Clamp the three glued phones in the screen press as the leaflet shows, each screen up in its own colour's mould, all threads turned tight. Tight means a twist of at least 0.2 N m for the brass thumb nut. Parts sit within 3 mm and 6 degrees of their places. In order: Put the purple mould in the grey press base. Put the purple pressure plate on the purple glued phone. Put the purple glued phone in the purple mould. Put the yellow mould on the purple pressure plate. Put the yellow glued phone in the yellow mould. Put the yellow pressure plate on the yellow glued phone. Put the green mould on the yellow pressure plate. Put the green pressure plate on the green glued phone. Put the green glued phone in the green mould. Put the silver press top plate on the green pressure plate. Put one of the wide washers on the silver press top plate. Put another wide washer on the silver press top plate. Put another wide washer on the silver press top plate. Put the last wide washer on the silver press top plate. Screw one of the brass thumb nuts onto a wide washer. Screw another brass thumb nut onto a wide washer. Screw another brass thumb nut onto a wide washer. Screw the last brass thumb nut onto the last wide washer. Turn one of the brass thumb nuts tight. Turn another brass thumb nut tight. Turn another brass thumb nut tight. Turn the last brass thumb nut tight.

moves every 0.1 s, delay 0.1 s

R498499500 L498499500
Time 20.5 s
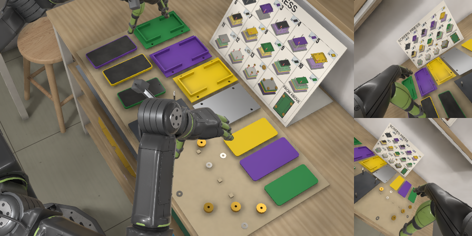C555 R510725393500600500583500556096t515488623i521606624m504606625r487607622l472604602e479721318 L479737501499600500418499443096t515512623i521394624m504394625r487393622l472396602e394724508

hold
Li501500500r500511501l500502501
Li502500500m501500500r500542494l502524507
Li502500500m502500500r502563467l506554496
Lr503549448l507560468
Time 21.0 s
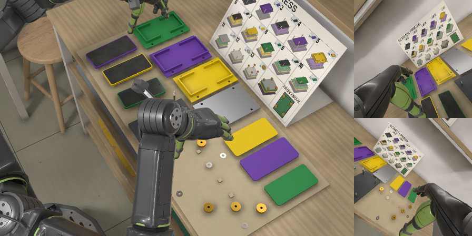C555 R510725393500600501583500556096t515488623i521606624m504606625r487607622l472604602e479721318 L478737501499600500418499443096t515512623i523395624m505394625r487425619l473413608e394724508

Lr502521458l504536455
Ll501509466
Ll500499487
Lr500499495l501500495
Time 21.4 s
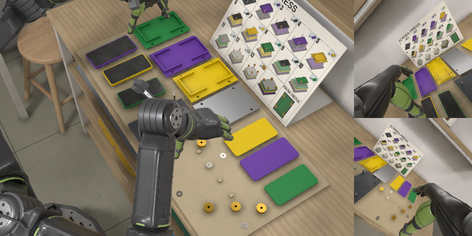C555 R510725393500600500583500556096t515488623i521606624m504606625r487607622l472604602e479721318 L478737501499600500418499443096t515512623i523394624m506394625r490461570l478462564e394724508

Lr500499496l501500497
Ri501500500r500489501l500498501 Lr500500498
Ri502500500m501500500r500458494l502476507 Lr500500499
Rm502500500r502437467l506446496
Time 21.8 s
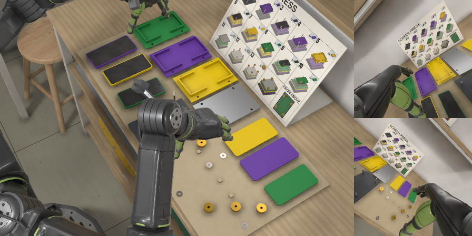C555 R510725393500600500583500556096t515488623i522605624m504606625r487598623l472602604e479721318 L478737501499600500418499443096t515512623i523394624m506394625r490460566l479461560e394724508

Rm502500500r503451448l507440468
Ri501500500l505464455
Rl501491466
Rl500501485
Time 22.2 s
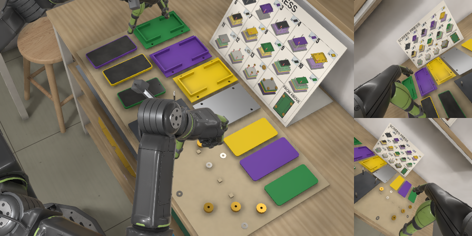C555 R510725393500600501583500556096t515488623i523605624m506606625r490539572l479538569e479721318 L478737501499600500418499443096t515512623i523394624m506394625r490460566l479461560e394724508

Rr500501495
R499495501l500500497 L499496500
R499488501e500490501 L499489500e501491499
R498481500e500483500 L498481500e500483500
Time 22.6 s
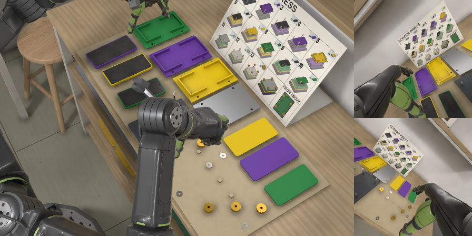C555 R510724393500600501583500556096t515488623i524605624m506606625r490540566l478539560e479721318 L479736501499600500418499443096t515512623i523394624m506394625r490460566l479461560e394724508

R498476500e501479501 L498476500e500478500
R498477500e500479501 L498477501e500478500
R499481501e500481500 L499481501e500481500
R499488500e500486498 L499488500e500488501
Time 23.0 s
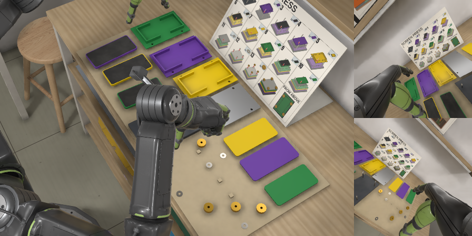C555 R510715393500600501583500556096t515488623i524605624m506606625r490540566l478539559e479712319 L478726501499600500417499444096t515512623i523394624m506394625r490460566l479461560e394715508

hold
hold
hold
L498498501
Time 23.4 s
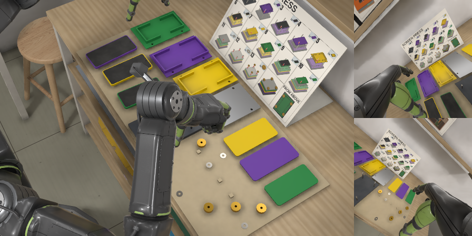C555 R510713393500600500583500556096t515488623i524605624m506606625r490540566l478539559e479709318 L479725501499600500418499443096t515512623i523394624m506394625r490460566l479461560e394712508

hold
B503499499
B513495496
B526490493
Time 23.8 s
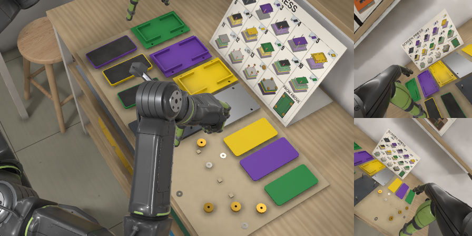C555 R511712393500600501583499556096t515488623i524605624m506606625r490540566l478539559e479709318 L479724501499600500417500444096t515512623i523394624m506394625r490460566l479461560e395712509

B537486490
B544483488
B546482487
B545483488
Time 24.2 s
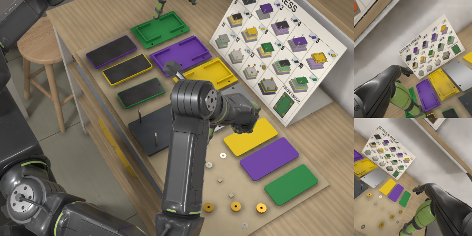C555 R529713393500600500585500553096t515488623i524605624m506606625r490540566l478539559e492709319 L501725502499600500416499446096t515512623i523394624m506394625r490460566l479461560e413712511

B539485490
B528489492
B515494495
hold
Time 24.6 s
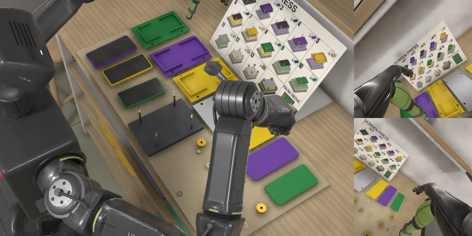C555 R546713392500600500586500551096t515488623i524605624m506606625r490540566l478539559e508708319 L521725501499600500414499449096t515512623i523394624m506394625r490460566l479461560e435712514

hold
R497498501
hold
hold
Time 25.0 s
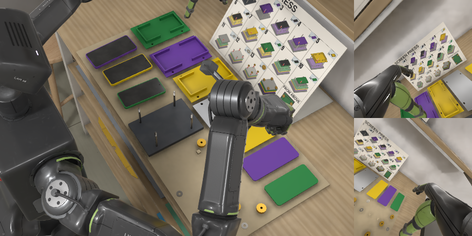C555 R543712391501600501586499551096t515488623i524605624m506606625r490540566l478539559e508708319 L519724501500600500414500449096t515512623i523394624m506394625r490460566l479461560e436712515

hold
hold
hold
hold
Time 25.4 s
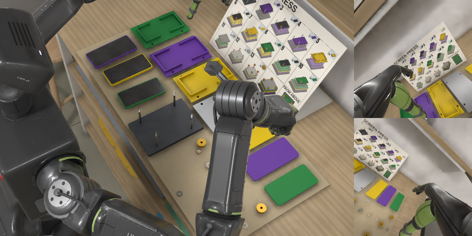C555 R545713392500600500586500551096t515488623i524605624m506606625r490540566l478539559e509709319 L520725501499600500414499449096t515512623i523394624m506394625r490460566l479461560e436712514

hold
hold
R498501502500500501500
R496502504501499502500
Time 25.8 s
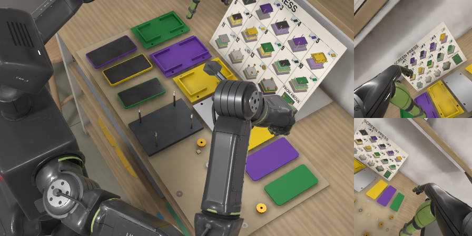C555 R545713392500600501586500551096t515488623i524605624m506606625r490540566l478539559e509709319 L520725501499600500414499449096t515512623i523394624m506394625r490460566l479461560e436712514

R493504506503498504500
R490506507504497506500
R488507509504497508500
R486508511505496510500e499501498
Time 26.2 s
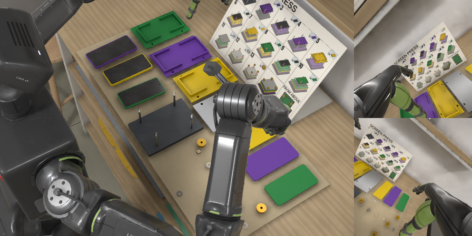C555 R541716394492600505584504554096t515488623i524605624m506606625r490540566l478539559e509710319 L520725501499600500414499449096t515512623i523394624m506394625r490460566l479461560e436712514

R484509513507496512500e498502496
R481509513508496514500e499504497
R478509514508496516500e500505498
R476508515509497518500e499506496
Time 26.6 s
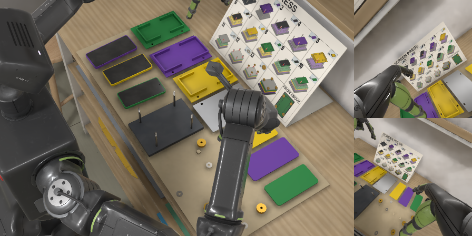C555 R534720401473595514579514560096t515488623i524605624m506606625r490540566l478539559e508711318 L520725501499600500414499449096t515512623i523394624m506394625r490460566l479461560e436712514

R474506516511497521500e499507496
R472502516512498523500e499507496
R472498515512499525500e499508496
R473495515513500528500e499507497
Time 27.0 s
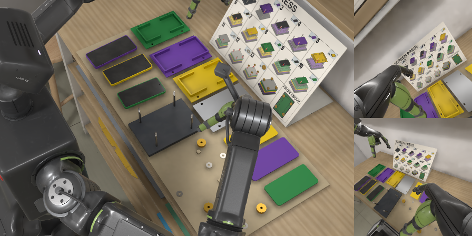C555 R523722407447581525571526566096t515488623i524605624m506606625r490540566l478539559e508714316 L520725501499600500414499449096t515512623i523394624m506394625r490460566l479461560e436712514

R475490514513501530500e498506496
R478484513513503532500e497507494
R483480512512505534500e498509495
R488476512512506537500e498510495
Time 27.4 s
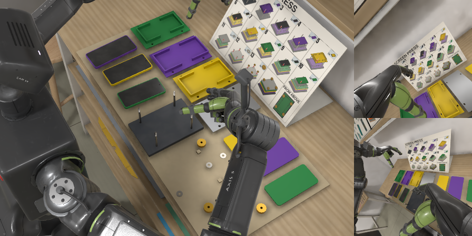C555 R510715415417537541555543572096t515488623i524605624m506606625r490540566l478539559e507717314 L520725501499600500414499449096t515512623i523394624m506394625r490460566l479461560e436712514

R494472511512507539500e498508496
R501469510511508541500e497506495
R509468510509510545500
R516469510507510548500
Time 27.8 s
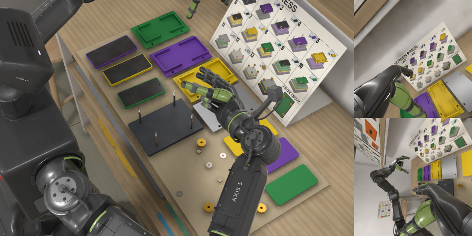C555 R510701420418476552532557576096t515488623i524605624m506606625r490540566l478539559e506720312 L520725501499600500414499449096t515512623i523394624m506394625r490460566l479461560e436712514

R522472510505509551500
R527477511502508554500
R530485511500506557500e500504500
R532495512498505559500e501502502
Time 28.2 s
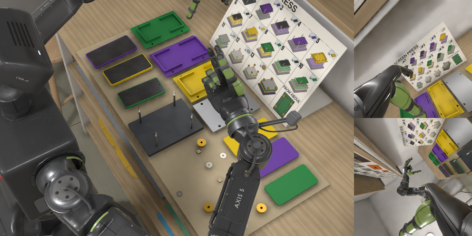C555 R523688425468425557492562578096t515488623i524605624m506606625r490540566l478539559e506724311 L520725501499600500414499449096t515512623i523394624m506394625r490460566l479461560e436712514

R532508514496504561500e502503503
R531521515495503563500
R529533514493503562500
R526544513491505561500
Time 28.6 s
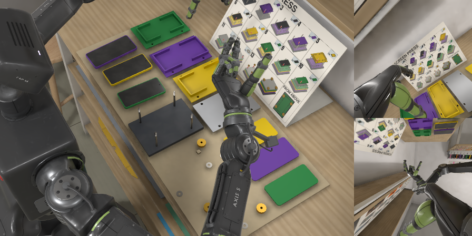C555 R539692430536429561451541577096t515488623i524605624m506606625r490540566l478539559e506725312 L520725501499600500414499449096t515512623i523394624m506394625r490460566l479461560e436712514

R521552510489507558500
R515556505488507552500
R510556500487508547500e503503506
R505554496485509543500e504507507
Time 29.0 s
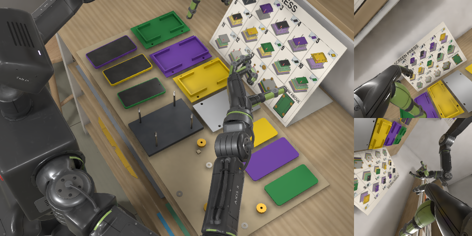C555 R552721434580501560440497580096t515488623i524605624m506606625r490540566l478539559e508727314 L520725501499600500414499449096t515512623i523394624m506394625r490460566l479461560e436712514

R499551493485509539500e505508508
R494546490485508536500e504506506
R490542489485507533500e505505508
R486537487485506530500e504503506
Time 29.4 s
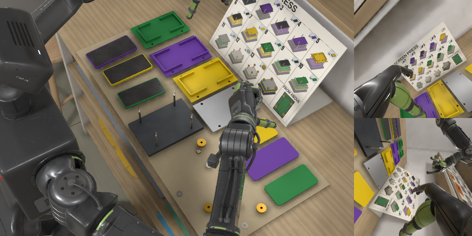C555 R551745430568559543457485589096t515488623i524605624m506606625r490540566l478539559e510730317 L520725501499600500414499449096t515512623i523394624m506394625r490460566l479461560e436712514

R483531486486505527500e503505505
R480526486487503525500e503507506
R480523486487502523500e503505505
R480518487488502521500e503504505
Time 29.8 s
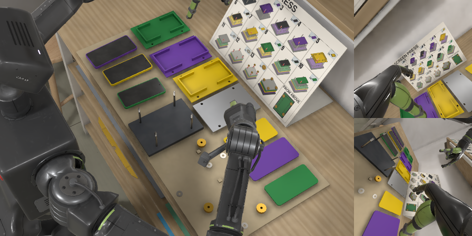C555 R544759424544586526468488594096t515488623i524605624m506606625r490540566l478539559e511732319 L520725501499600500414499449096t515512623i523394624m506394625r490460566l479461560e436711514

R480512488489502518500e503505506
R481509489490501516500
R483507490492500514500
R485505491493500512500
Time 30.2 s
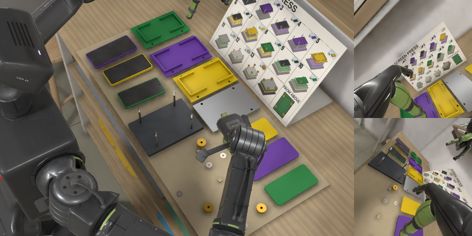C555 R533767417514599509473495596096t515488623i524605624m506606625r490540566l478539559e512734321 L520725501499600500414499449096t515512623i523394624m506394625r490460566l479461560e436712514

R488503492494500509500
R491501494495500506500
R493500496497500505500e501505503
R495499499
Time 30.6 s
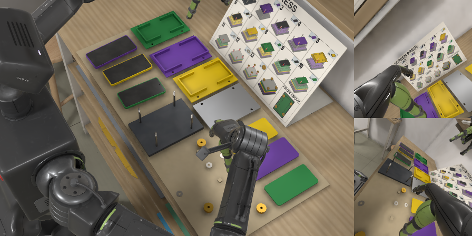C555 R528769413502600501473500596096t515488623i524605624m506606625r490540566l478539559e512734321 L520725501499600500414499449096t515512623i523394624m506394625r490460566l479461560e436712514

hold
hold
R499499500499500500500
hold
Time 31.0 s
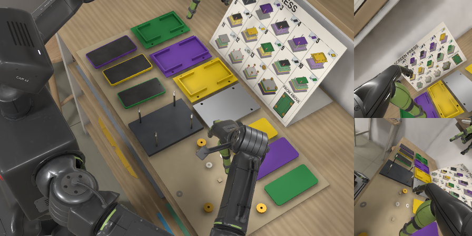C555 R527769413500600501473499596096t515488623i524605624m506606625r490540566l478539559e512735322 L520725501499600500414499449096t515512623i523394624m506394625r490460566l479461560e436712514

Rt500506501i500492501m500493500 L498501501500502500500i500503501
R499498500t500510501m500489500 L494507503500507500500t500493502i500507502m500504500l500500499
R498498501500499499500t500508501i500494500m500495500 L490514506500513500500t500496501i500503501
R498498501t500503500i500499500 L488519508501517500500t500491502i500505501m500505500r500500499
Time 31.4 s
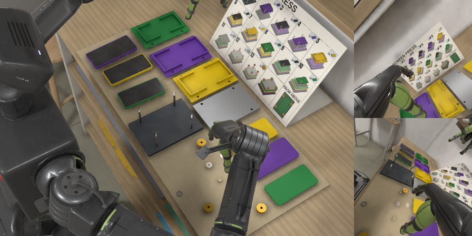C555 R528769413500600500473500596087t515496624i524598625m506598625r490540566l478539559e512735322 L519727502499600500410499456096t515509624i523399626m506396625r490460566l479461559e435713516

Rt500507501i500496501m500497500r500500499 L488520509501518500500t500501500i500498500m500501500r500500501
Rt500501500i500499500m501500500r499500500 L488520508500518500500r500500501l500500501
Rt500505501i500496500m500497500r500500499 L488520508500519500500
Rt500498500i500501500m500499500r500500501 L488520508501519500500
